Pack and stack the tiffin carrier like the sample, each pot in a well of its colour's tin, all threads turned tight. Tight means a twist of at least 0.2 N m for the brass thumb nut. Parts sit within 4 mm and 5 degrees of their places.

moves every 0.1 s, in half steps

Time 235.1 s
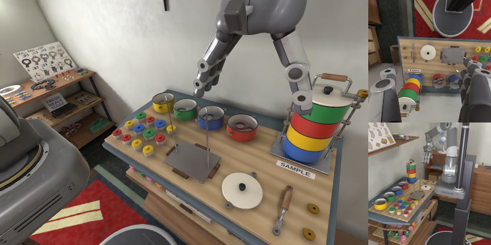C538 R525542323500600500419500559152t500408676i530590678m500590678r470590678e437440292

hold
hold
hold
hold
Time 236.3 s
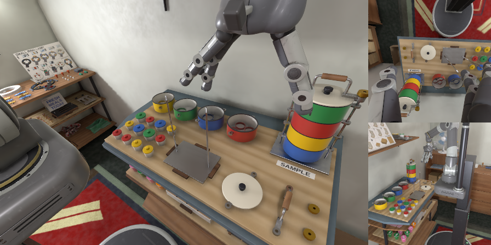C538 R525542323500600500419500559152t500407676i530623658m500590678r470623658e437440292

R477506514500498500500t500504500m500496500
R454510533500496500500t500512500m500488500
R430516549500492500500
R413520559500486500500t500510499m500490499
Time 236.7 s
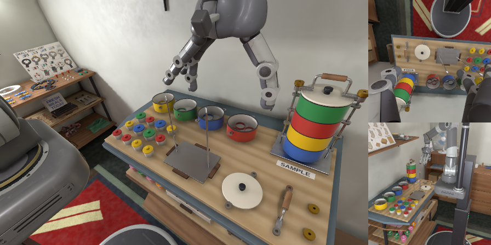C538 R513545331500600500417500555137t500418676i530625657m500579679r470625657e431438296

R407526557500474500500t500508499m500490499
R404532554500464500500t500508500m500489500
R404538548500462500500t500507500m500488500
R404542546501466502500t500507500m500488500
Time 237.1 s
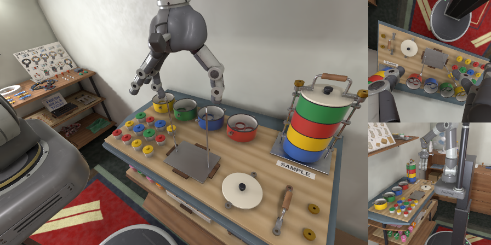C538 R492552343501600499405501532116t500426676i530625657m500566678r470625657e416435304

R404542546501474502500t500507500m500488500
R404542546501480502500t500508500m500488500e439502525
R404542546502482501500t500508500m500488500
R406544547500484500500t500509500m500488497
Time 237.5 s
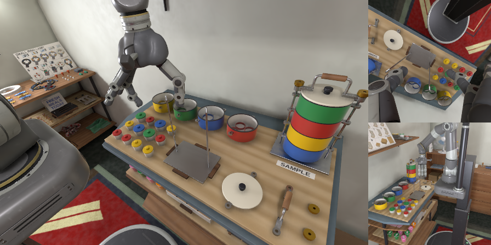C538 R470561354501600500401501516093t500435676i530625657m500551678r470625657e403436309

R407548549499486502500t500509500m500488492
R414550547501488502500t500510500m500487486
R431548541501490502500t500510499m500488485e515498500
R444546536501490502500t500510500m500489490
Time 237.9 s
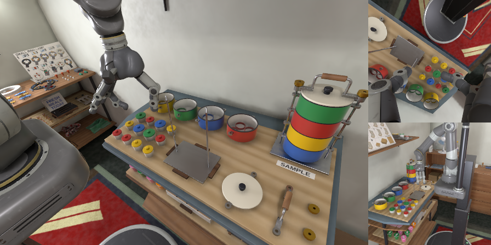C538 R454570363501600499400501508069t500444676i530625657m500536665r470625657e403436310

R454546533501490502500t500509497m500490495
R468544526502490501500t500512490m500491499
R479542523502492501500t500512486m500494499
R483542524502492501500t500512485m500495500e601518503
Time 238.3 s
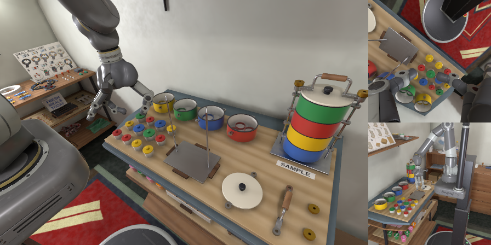C538 R445580369500600499400500500042t500460666i530625657m500525660r470625657e426437306

R483542522502492501500t500511490m500496500e581520514
R486544521502492501500t500508494e570524524
R492560521500488500500t500507498m500498500e585536538
R502578523500484500500t500505500e593550553
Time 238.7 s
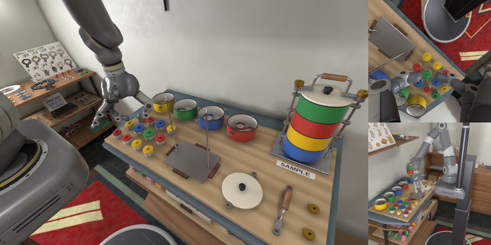C538 R443592374500600499400500491028t500470657i530625657m500522660r470625657e447444313

R509578521502484501500t500506501e572548553
R511562513502488501500t500503500i500499501m500498499r500499501
R509540505501492498500t500505498i500495504m500492496r500495504
R506518502501496498500t500501500i500500501m500499500r500500501
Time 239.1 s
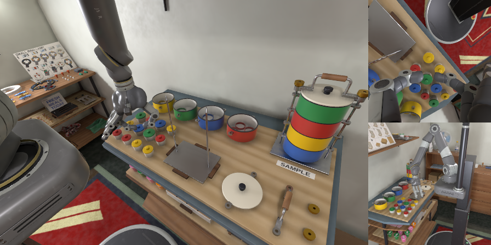C538 R445603376500600499401500483022t500474657i530624658m500519659r470624658e460453324

R502504501t500504499i500497502m500495498r500497502
Rt500502501i500503498m500504502r500503498
hold
R500512500
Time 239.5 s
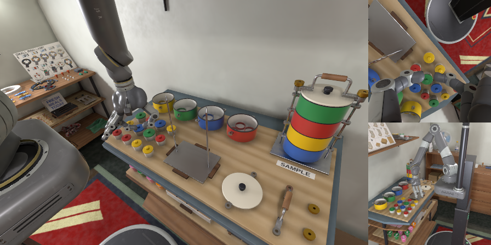C538 R445603376500600500401500483019t500476658i530625657m500519659r470625657e460453324

R499528498
R499546496
R500558494
R499558496
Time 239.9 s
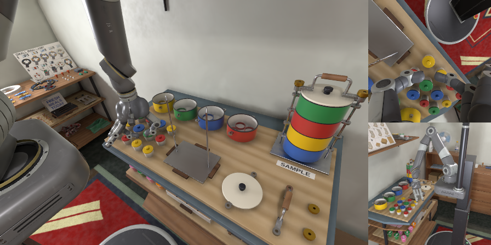C538 R445614375500600500401500483021t500477658i530625657m500520660r470625657e462458331

R499544496
R499526498
R499512498
hold
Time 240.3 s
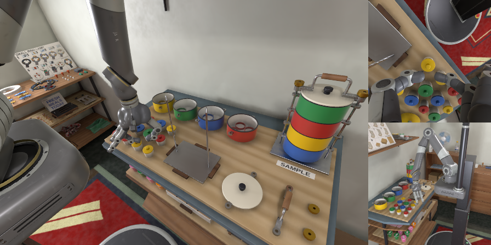C538 R445619375500600500401500483021t500477658i530625657m500520660r470625657e463461337

R500502500
hold
R500512500
R500530500
R500540500
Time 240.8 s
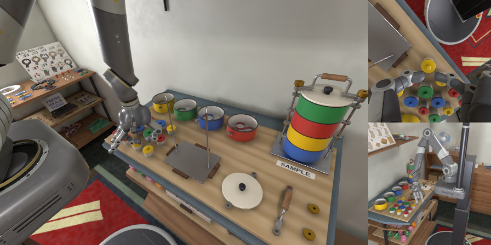C538 R445621375500600500401500483021t500477658i530625657m500521660r470625657e464463340

R500538500
R498528499
hold
hold
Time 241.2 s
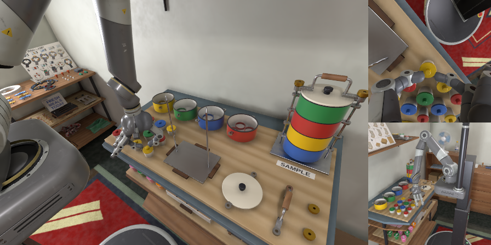C538 R445627375500600500401500483021t500477658i530625657m500521660r470625657e464467345

hold
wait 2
R500504500
R500506500
hold
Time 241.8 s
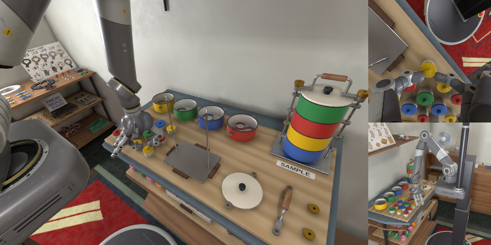C538 R445627375500600500401500483021t500477658i530625657m500521660r470625657e464467345

hold
hold
R499504498
R501508498
R500512500
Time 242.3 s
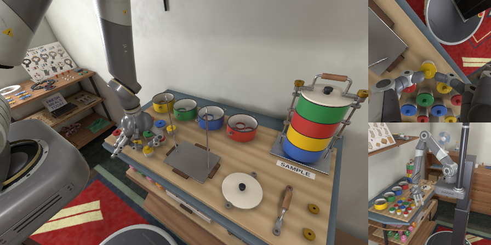C538 R445628375500600500401500483021t500477658i530625657m500521660r470625657e464467346

R500512500
R500510500
R498510499
R498510499e505502497
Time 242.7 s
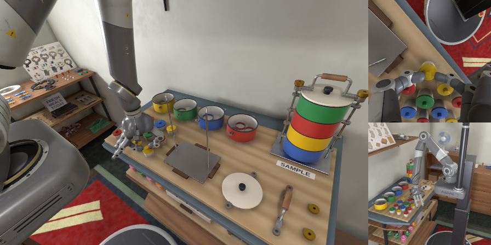C538 R445629375500600500401500483021t500477658i530625657m500521660r470625657e464469347

R498510499
R501512498
R500512500
R498502499
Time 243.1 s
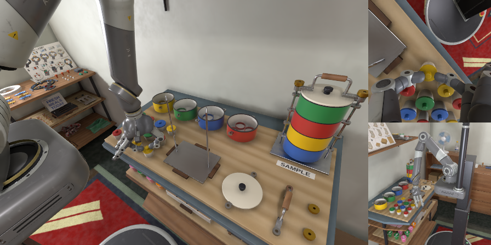C538 R445631375500600500401500483020t500477657i530625657m500520659r470625657e465470348

Rm500501501
Rt500500501
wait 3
Rt500504500m500496500
R500506500t500505500m500495500
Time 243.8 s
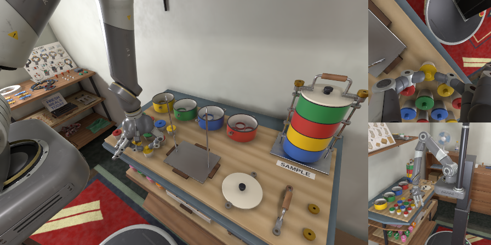C538 R445630375500600500401500483020t500477658i530625657m500520660r470625657e465470348

Rt500501500
Rt500499500m500495500
Rt500498500m500495500
hold
Rm500496500
Rt500502500m500499500
Rt500504499i500497502m500497498r500497502
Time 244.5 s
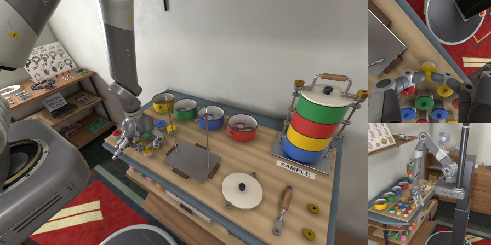C538 R445630375500600500401500483011t500478657i530624657m500513660r470624657e465470348

Rt500506498i500493506m500494496r500493506
Ri500490508m500493496r500490508
Rt500506498i500492506m500492496r500492506
Ri500494504r500494504
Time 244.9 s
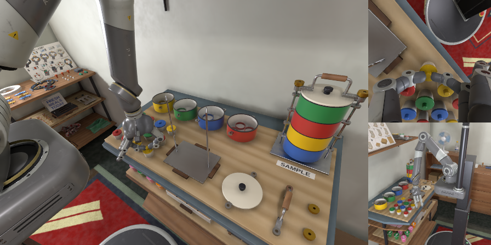C538 R445631375500600500401500483009t500480657i530610669m500512659r470610669e465470348

Ri500498502r500498502
R498496499
R498486506
R497472526499504502500i500499500r500499500
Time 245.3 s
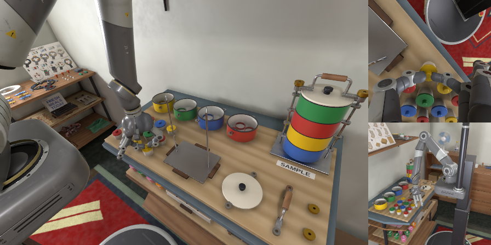C538 R445628377500600500401500483009t500480657i530609670m500512659r470609670e465469347

R497456549497510503500i500497502r500497502
R497444572495516505500i500496503r500496503
R498440591494522507500i500495503r500495503
R502448604493532509500i500499500r500499500
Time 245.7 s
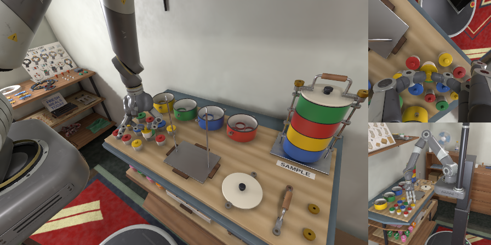C538 R444616391497600497400497495009t500480657i530605672m500512659r470605672e467467342

R509460610492540508500i500502499r500502499
R513472616490546506500i500499500r500499500e510538538
R514482620491550504500
R515492618489552503500i500501499r500501499
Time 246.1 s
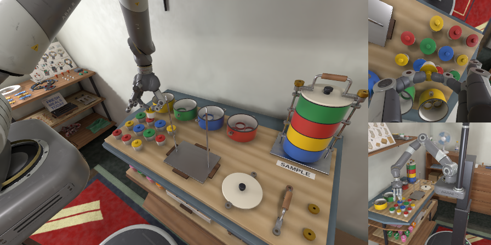C538 R448609420489599492406493535009t500480657i530599676m500512659r470599676e469475350

R513496618489552501500
R509500619490548499500
R505502616489544501500
R502506604491536502500
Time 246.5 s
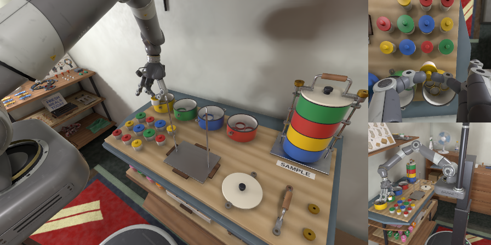C538 R449608443484598487423496563009t500480657i530603674m500512659r470603674e464490367

R501510594494528500500
R499512585494522500500
R497514570496514501500
R499512549498508501500
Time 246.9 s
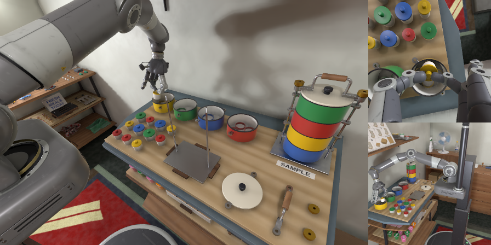C538 R448610461480597484435499576009t500480657i530603673m500512659r470603673e455507381

R500506523
R503502505
hold
hold
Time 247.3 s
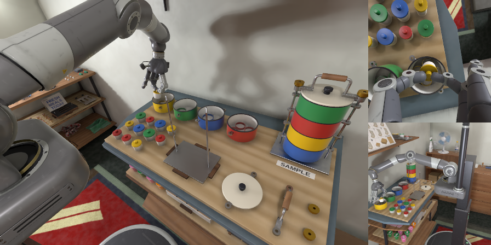C538 R449611464479597484436499577009t500480657i530603673m500512659r470603673e453511383

R501522496502494501500
R504544495504488501500
R504556495504490501500
R502556499502494501500
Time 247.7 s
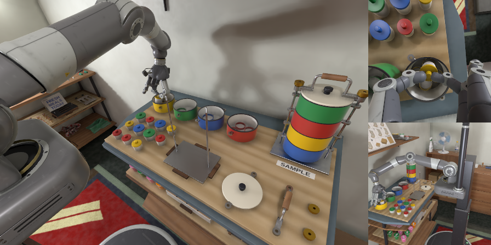C538 R449620463479597485431497573009t500480657i530603673m500512659r470603673e454514383

R501544498
R500532500500500500500
R500524500
R500520500
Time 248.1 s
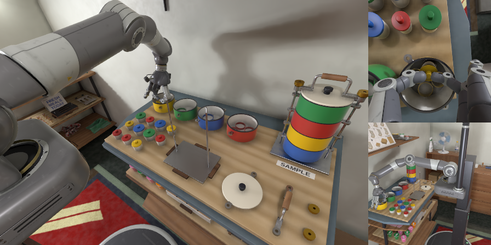C538 R449627463479597484431497572009t500480657i530603673m500512659r470603673e454520384

R500510500
Rt500504498i500504498m500494497r500504498
Rt500501499i500501499m500498499r500501499
Rt500499500i500499500m500501500r500499500
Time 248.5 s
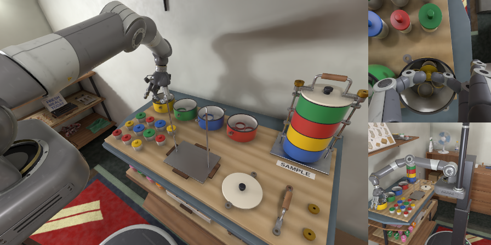C538 R449627463479597484431497572010t500480657i530604673m500513659r470604673e454521385

R500500500t500498500i500499501m500502500r500499501
Rt500497500i500496502m500503500r500496502
Ri500497502r500497502
Ri500501500m500504500r500501500
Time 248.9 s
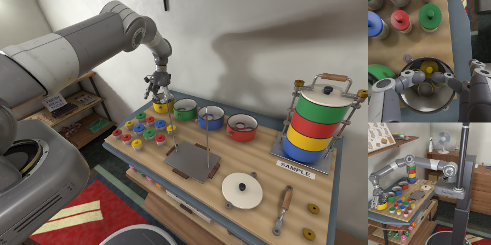C538 R449627463480597484431497572014t500478657i530601675m500515659r470601675e454520384

Rt500498500i500502499r500502499
R500502500i500504498m500504500r500504498e507500496
R500484500i500503498m500504501r500503498
R499462498t500496501m500506501
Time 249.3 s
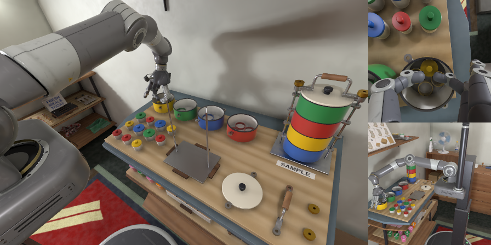C538 R449624463479597484431497572019t500477657i530604673m500519659r470604673e455520384

R486460484501504496500t500498501i500507496m500504501r500507496
R469472462504508493500t500500501i500512492m500502500r500512492
R458480449505512491500
R451488439503520488500
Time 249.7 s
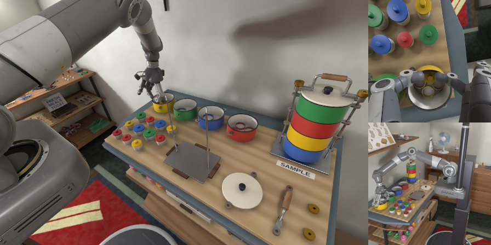C538 R442618455484598489437499578022t500476658i530613667m500521660r470613667e457504378

R443496434504528487500t500501500i500505496r500505496
R437500427504534485500i500505496r500505496
R429502418504538485500i500505496r500505496
R424506415506536487500i500505496r500505496e451422476
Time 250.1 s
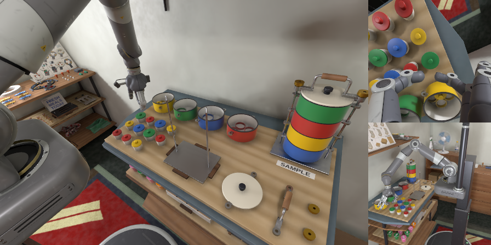C538 R427618438494600496460502592022t500476658i530616664m500521660r470616664e451484372

R424510415505528489500i500505496r500505496e445432481
R435510426505520491500i500505496r500505496e444446486
R452508447504512495500i500505496r500505496e453462489
R471506469501506498500i500505495r500505495e471478492
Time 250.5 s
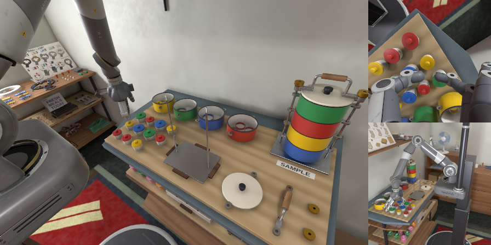C538 R415619425500600500472500596022t500476658i530621660m500521660r470621660e439473370

R489504487e491490495
R499502498500500500500e501494496
hold
hold
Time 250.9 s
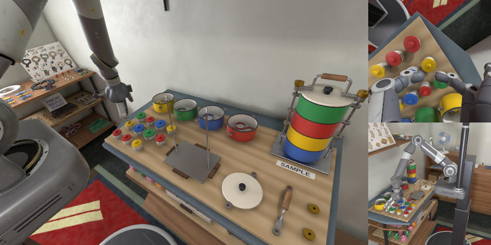C538 R413619423500600500473500596022t500476658i530624657m500521660r470624657e438472370

R500526500
R499550498
R498554499
R500542500t500504500m500496501
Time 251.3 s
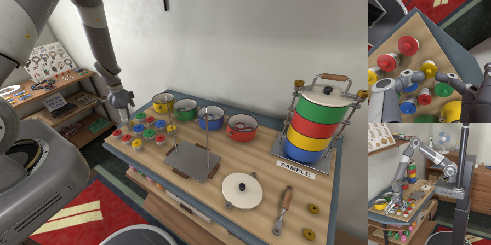C538 R413629423500600500473500596021t500477658i530625657m500521660r470625657e437477374

R501526498t500505500
R500512500m500495500
R500506500t500499500m500495500
Rm500495500
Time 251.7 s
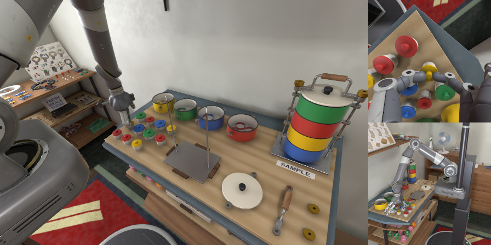C538 R413630423500600500473500596012t500479657i530625657m500515660r470625657e436479376

Rm500495500
Rm500496500
Rt500501500i500500501m500499500r500500501
Rt500503499i500496503m500497498r500496503
Rt500505498i500493506m500494496r500493506
Rt500505498i500493506m500493496r500493506
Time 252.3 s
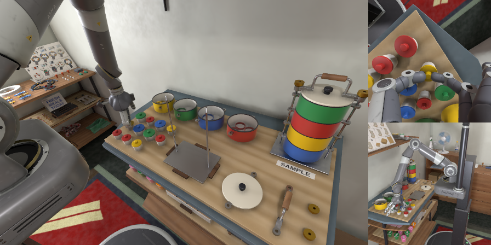C538 R413631423500600500473500596010t500480657i530620660m500513659r470620660e436479376

Rt500506499i500492506m500493497r500492506
R501504498t500505499i500492506r500492506
Ri500492506r500492506
Ri500492505m500492496r500492505
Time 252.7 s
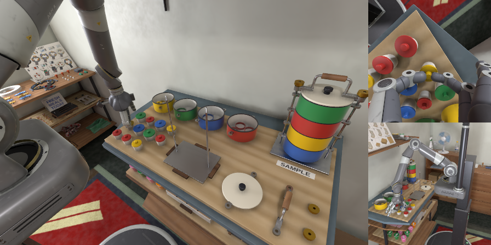C538 R413630423500600500473500596009t500480657i530611667m500513659r470611667e436479376

R500498500i500492505r500492505
R502486501500498500500i500492505r500492505
R508464508501490498500i500492505r500492505
R515446521504484495500t500505498i500492504r500492504
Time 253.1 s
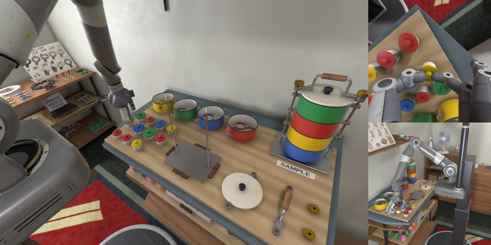C538 R415625425501600501468499595009t500480657i530602673m500513659r470602673e437477374

R527432537504480493500
R540428551504480493500i500495502m500492497r500495502
R555442565505486491500
R564462576507492491500
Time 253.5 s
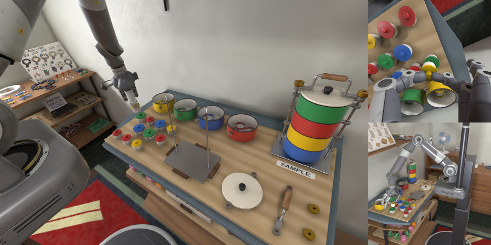C538 R425610437507600505456498590009t500480658i530596675m500513660r470596675e439471368

R571478582507494490500
R574488583507492490500e517526515
R577496582508488488500e518532517
R579504580508486488500
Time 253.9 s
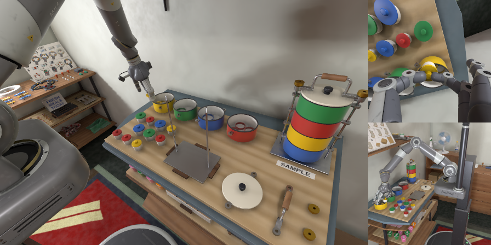C538 R442608455514598511449498586009t500480658i530596676m500513660r470596676e443477372

R579510576507488490500
R576514571507490490500
R564514555505494491500
R542510537504498495500
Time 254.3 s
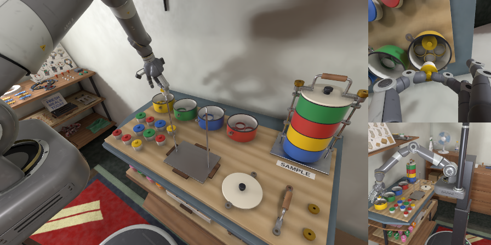C538 R457610468519597514444499583009t500480658i530596676m500513660r470596676e446488377

R520506518
hold
hold
hold
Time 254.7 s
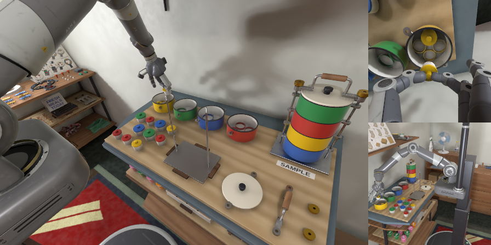C538 R459610471520597515444499583009t500480658i530596676m500513660r470596676e446490378

R498524499
R496548499
R496558499
R498556499502498499500
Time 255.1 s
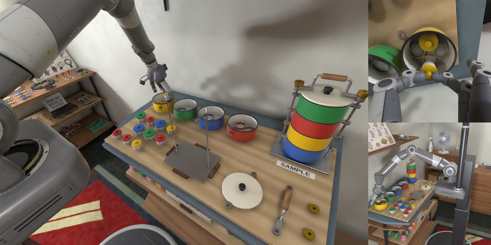C538 R459618470520597515444499583009t500480658i530596676m500513660r470596676e446494380

R500544500
R501532498500500500500
R500522500
R500520500
